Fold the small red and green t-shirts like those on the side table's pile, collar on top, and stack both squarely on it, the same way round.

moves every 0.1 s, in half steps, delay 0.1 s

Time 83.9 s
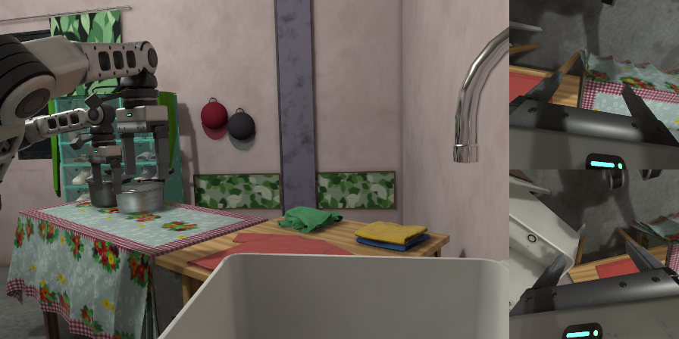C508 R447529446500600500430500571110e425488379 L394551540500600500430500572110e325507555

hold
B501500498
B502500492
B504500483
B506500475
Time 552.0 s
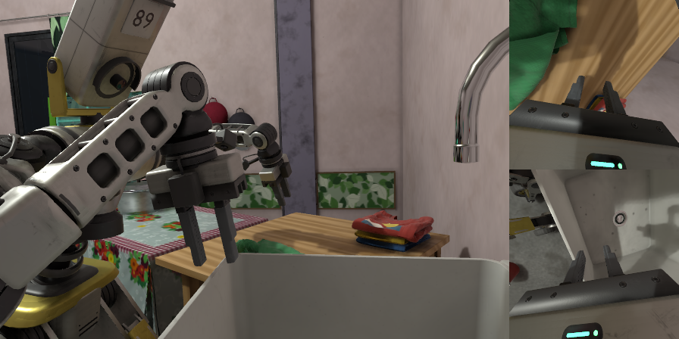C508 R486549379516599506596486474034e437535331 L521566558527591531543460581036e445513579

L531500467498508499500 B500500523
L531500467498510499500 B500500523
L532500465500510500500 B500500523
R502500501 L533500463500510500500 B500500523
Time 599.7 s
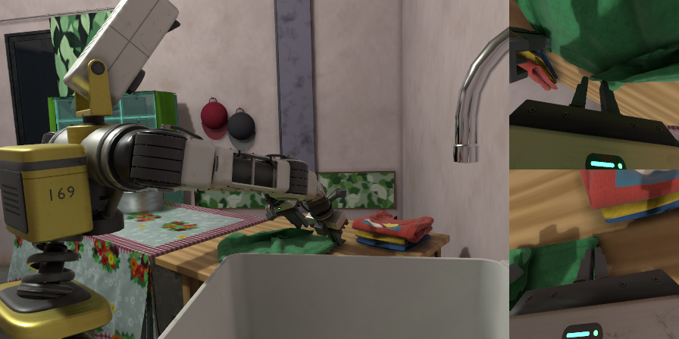C508 R561602559539581544571505429005e517537469 L537592581561575525433531567022e434542550

L473472507504502514503
L464480510505502515500
L458484513505502515500
L449490517504502514500
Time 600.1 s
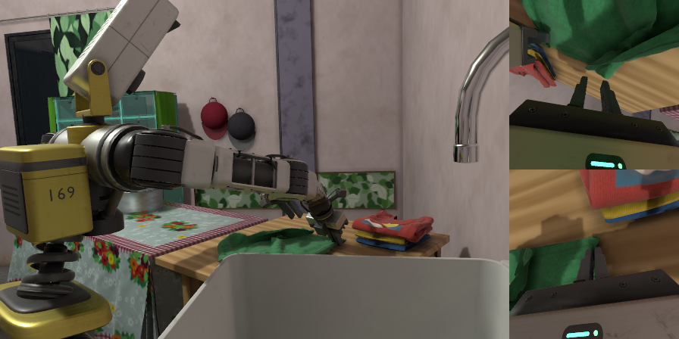C508 R561602559539581544571505429005e517537469 L531585582554579528431523569025e430538556

L449494517504502514500
L466498511
L489500503500500504503
hold
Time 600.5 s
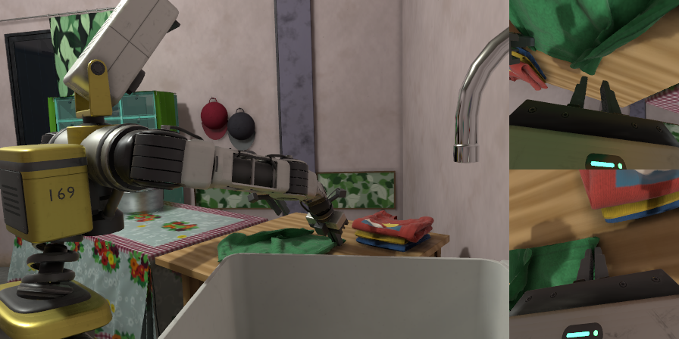C508 R561602559539581544571504429005e517537469 L521583585548583530430515570025e423537562

hold
hold
hold
L480498498500504504500
R497512501 L457494494500510507500
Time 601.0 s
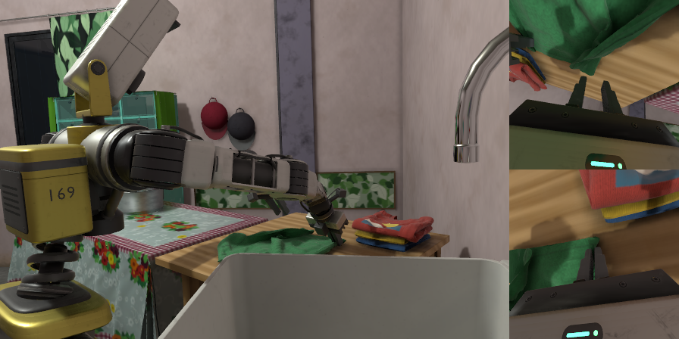C508 R561602559539581544571505429005e517537469 L521583585547583529430515570028e423537562

R497504501 L447492495499512509500
R496494500497500501500 L450494494500510512503e460486525
R494480503497500501495 L451494493500510512500e462486522
R493468508 L451492493499512509500
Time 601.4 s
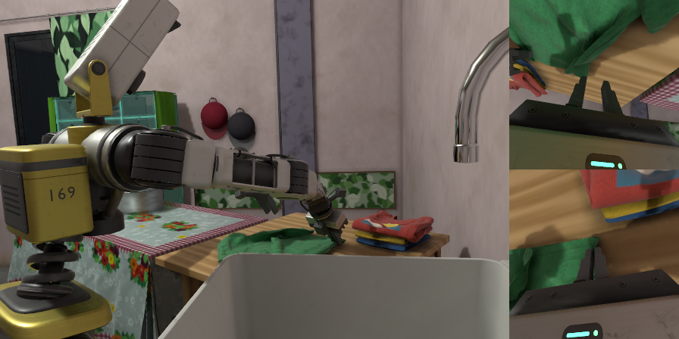C508 R560602559539581543571504429004e517537469 L511581584543586526435510575032e415536567

R489464512498500499500 L453496494499512509500
R485464514 L456496493500510512500
R480464519 L457496494500510512500
R476470521498500499500 L457496494499510509500
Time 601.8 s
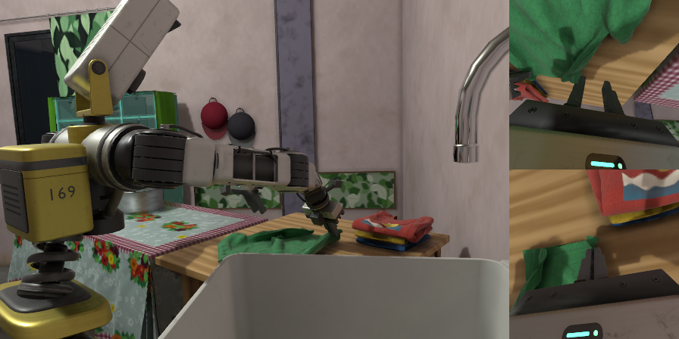C508 R558594561539582542571503429003e517532470 L500580582539589523441505580031e407534571

R475480523 L459496495499512509500
R478490522498500499500 L462498494500512512503
R482500520 L464498495500510512500
R483508518499500497500 L466498494498510511500
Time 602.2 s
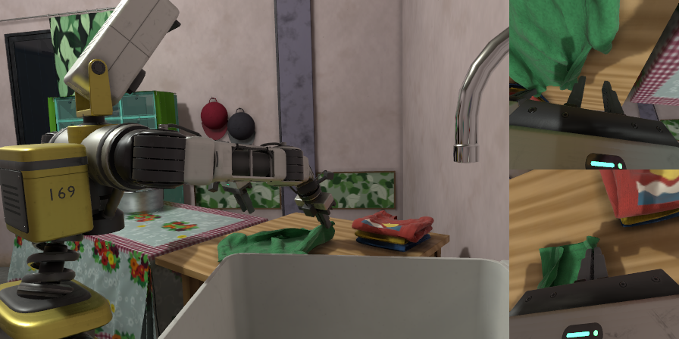C508 R553590566540582541571502429003e514530475 L491579581534592520448501585035e401533573

R487516511 L468496495499512509500
R491520508498500499500 L468498495501510510500
R495520504 L470498496501510510500
R496518502500500500510 L473500498500512512503
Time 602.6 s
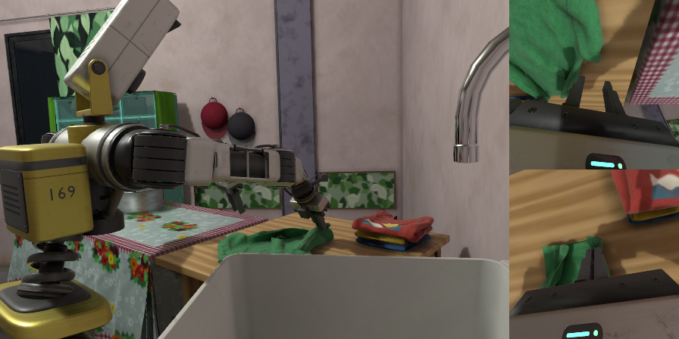C508 R550592569540582541571500429003e511532478 L484578580529594518455497589034e397532575

R499514502500500500506 L476500498498512511500
R499510502502500501505 L477500496499510509500
R495506504 L479500497501510510500
R498504503502500501500 L483500497501510510500
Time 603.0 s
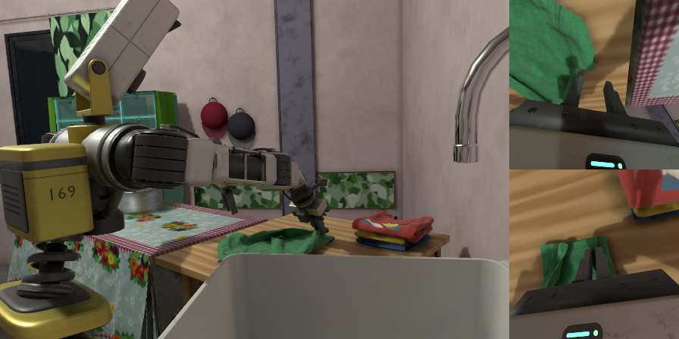C508 R549595569540582541571501429010e509534479 L479578580523596516463494593037e394531575

R493506508504500505500 L486500496500510512500
R490508510506500506500 L487500499498512511500
R485510514506500506500 L489500498499512509503
R483510518506500506500 L493500500501510510500
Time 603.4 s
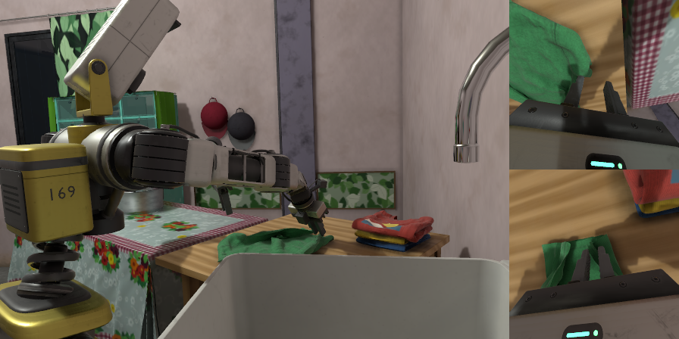C508 R548597571538582543571505429016e508535480 L475578579517598514471491595037e394530576

R485508514508500507500 L496500500500506507500
R491502508507500504503 L496502500498504503500
R496486502503500502500 L496504500
R499468497500500500503 L495506501499502502500
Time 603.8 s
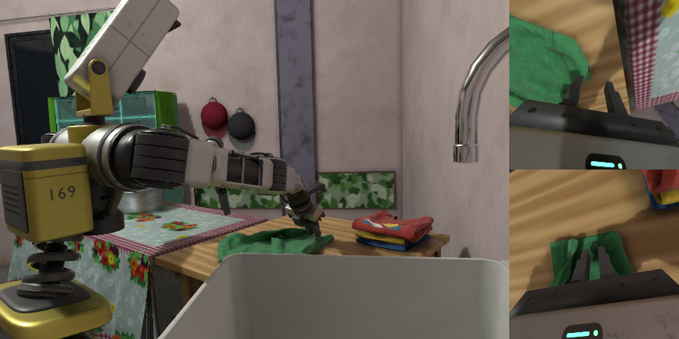C508 R545598574535581547570511430019e506536481 L474578579513598513477490597040e395529575

R503454490497500501500 L496506500499502502500
R505452484496500500500 L496506500499502502500
R505458480496500500500 L497508501499502502500
R507470476493500500503 L497510501499502502500
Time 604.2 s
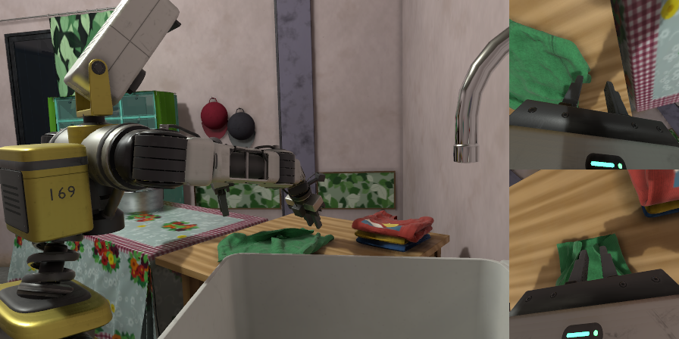C508 R545590572535582546570510429022e511531477 L473579579512599512479490597040e395530575

R509478468492500502500 L498510499499502502500
R510480462493498500500 L500510500499502502500e504496500
R513484454493498500500 L500512500499502502500
R514490452492500502500 L500510500499502502500
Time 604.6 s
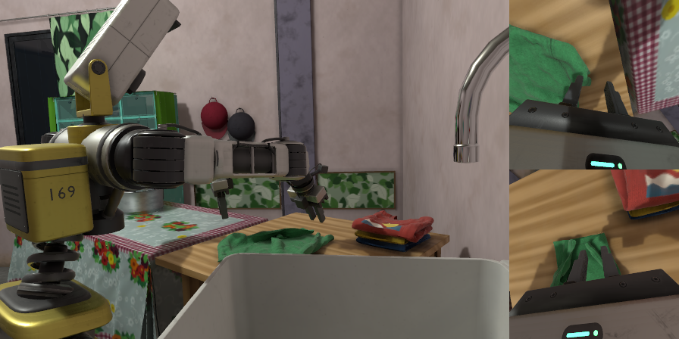C508 R547584565534584542571507429025e518527472 L472581579510599511480491598040e395530575

R509496468
R502500489497500501503 L500502500
R500500500500500500500
hold
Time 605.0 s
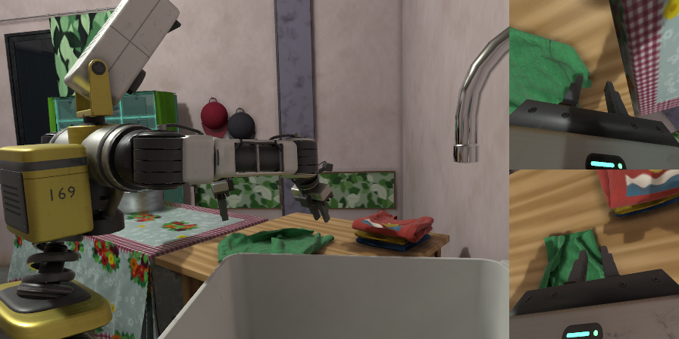C508 R549582559533586539571505429028e522525466 L472583579510599511481491598040e395530575

hold
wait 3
L498500499
L498498499
hold
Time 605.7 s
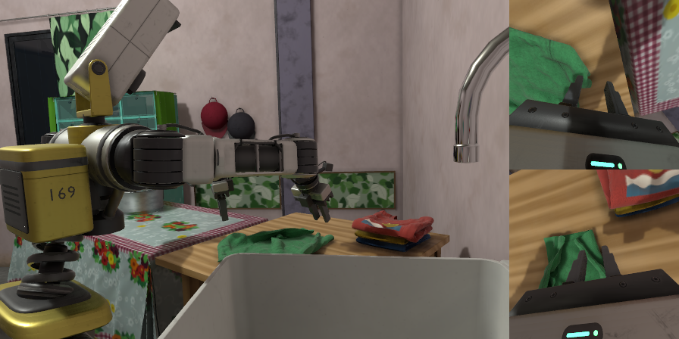C508 R549582559534586539570505429028e522525466 L472583579510599511481491598040e395530575

hold
hold
R498492460495500504500 L501502491498488499500
R495486421492502507500 L501504482497476498500
R497484406489502507500 L502504476497472498500
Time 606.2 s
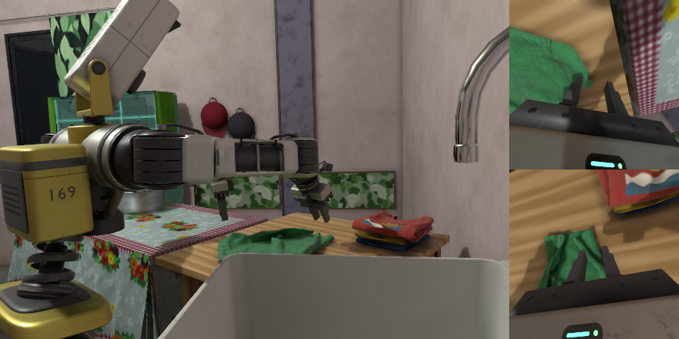C508 R549582556532587538570505429028e523525464 L472583579510599511478492597040e395530575

R493488408488502509503 L502506480494472499500
R494490414488502509500 L503510483494472499500
R494492418488502509500 L503510483497472498500
R493494424488504509500 L503510483497472498500
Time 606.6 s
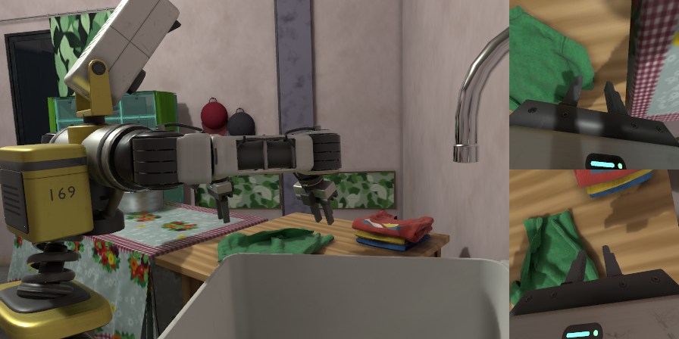C508 R547579536528591531569503428031e531521448 L473584574509599509458496590040e396532575

R492496431489504507500 L501512487497472498500
R492498438489502507500e510488459 L501514491497472498500
R491498444488502509503e507488465 L501514494497474498500
R490500453488502509500e503492474 L500514496496484500500e501506498
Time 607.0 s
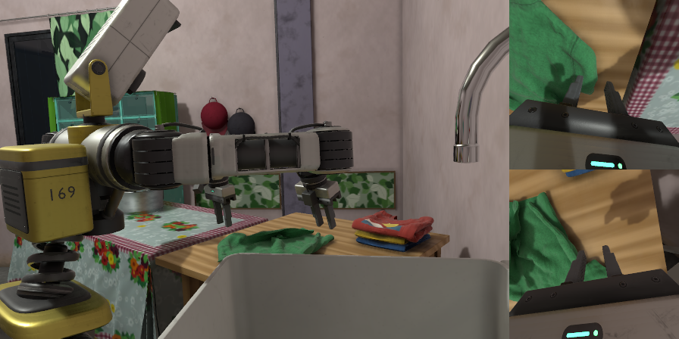C508 R546578521523595523567501426031e534519437 L473587571508599508439498579040e397534574

R490502457489502507500 L500516496e503504499
R489502463492502507500 L502518497
R488504468494500506500 L502518497
R489510471494500506500 L501522498
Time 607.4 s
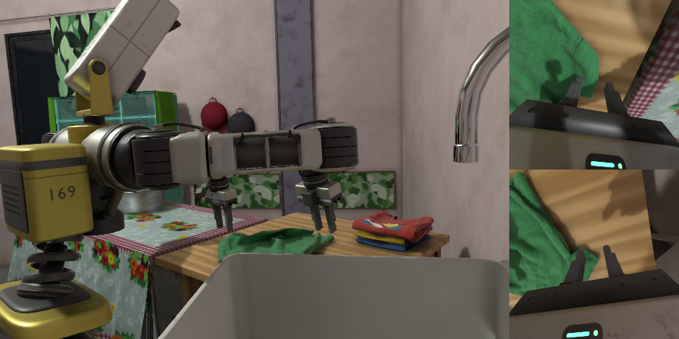C508 R543578512518597515566500425034e534518431 L473590570508599507434500575040e397536574

R490514473494500506500 L501524498499500502500
R491518476497500505500 L501526498
R490522481497500505500 L501528498
R491524483494500506500 L500530500
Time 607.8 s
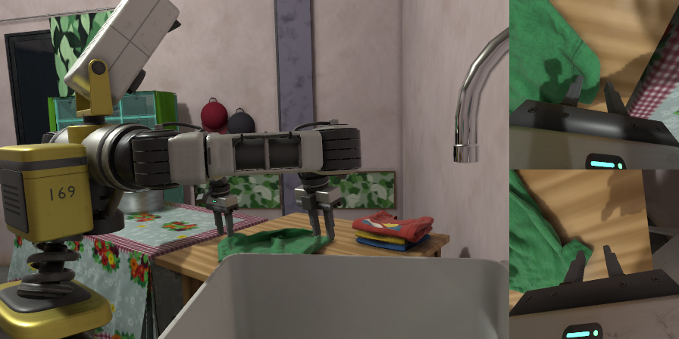C508 R541581506514598512566500425034e534519427 L473595570507600506434500575040e398538573

R492524486495500504500 L500528500
R495514493 L500516500
R498504499499500502500
R500500500 L500500500
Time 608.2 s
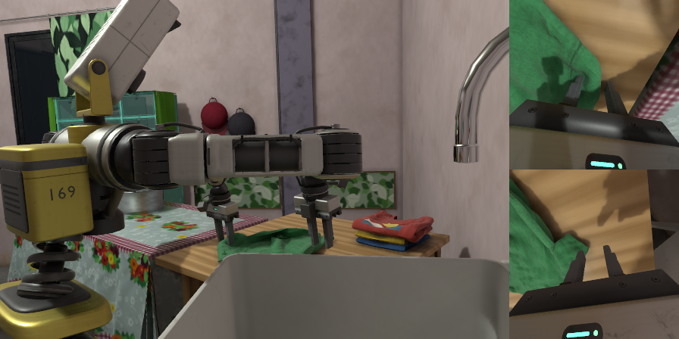C508 R539585503511599510566500425034e534521426 L473601570507600506434500575040e398540572

hold
hold
R489512507
R478526515499500502500
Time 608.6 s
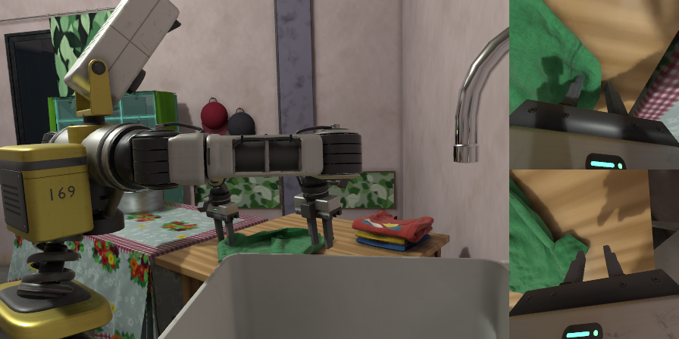C508 R539585503510599509566500425034e534521427 L473601570507600506434500575040e398540572

R475530516
R480526514497500501500
R485526510497500501500
R488526509499500502500
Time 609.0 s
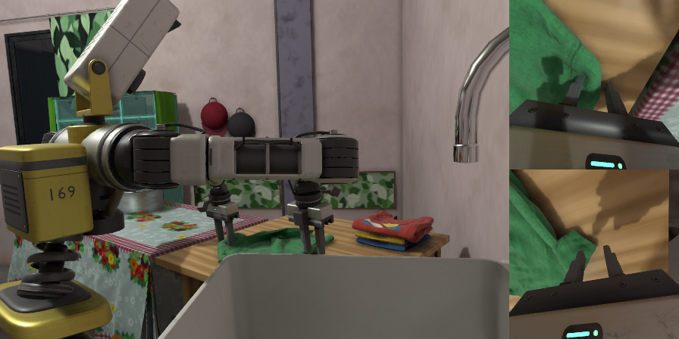C508 R534592507509599507566499425034e534524432 L473601570507600506434500575040e398540572

R492524507499500502500
R494522503499500502500
R496522502499500502500
R497520501499500502500
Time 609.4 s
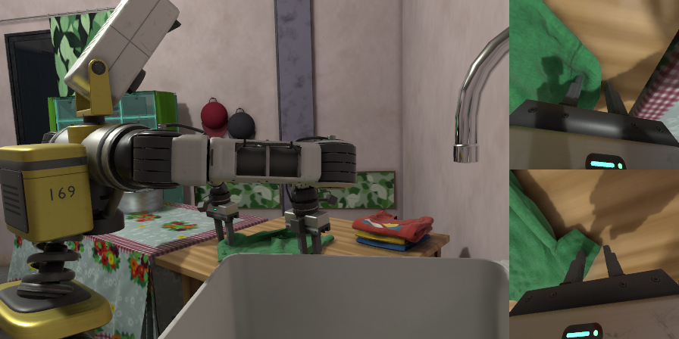C508 R533597507508599507566500425034e534526434 L473601570507600506434500575040e398540572

R497518501
R499518502499500502500
R500512500
hold
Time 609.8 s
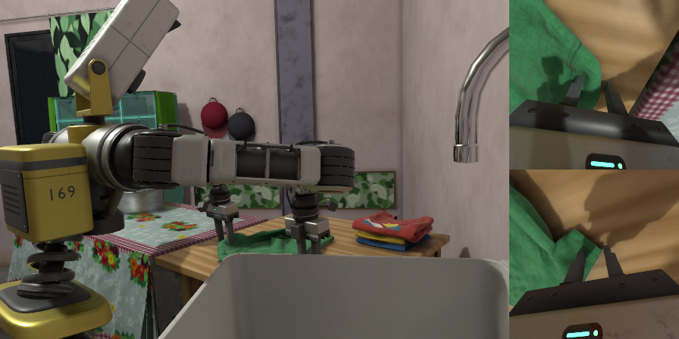C508 R532601508507600506566500425034e533528435 L473601570507600506434500575040e398540572

hold
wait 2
R500502500 L500502500
R500504500 L500504500
R500506500 L500506500
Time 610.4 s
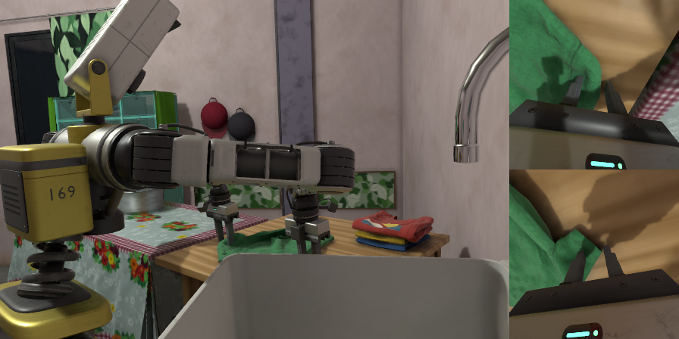C508 R532601508507600506566500425034e533528435 L473601570507600506434500575040e398541572

R500508500 L500506500
R500508500 L500504500
R500506500 L500502500
R500506500 L500502500
